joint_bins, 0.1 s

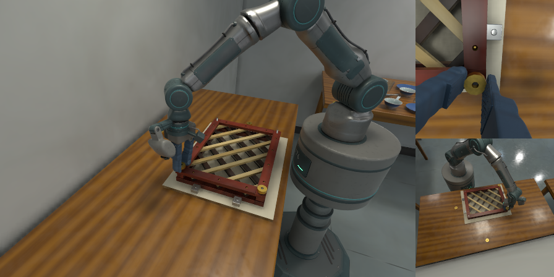R joints -14 45 84 5 47 49, 658 167 77, 5 7 -100, 62 78 9, 26. Torso joints 202. Base. Camera 585 742 576, -3 -83 -56, -100 3 2

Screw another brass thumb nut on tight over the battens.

127 128 128 122 127 175 48 128 128 128 128
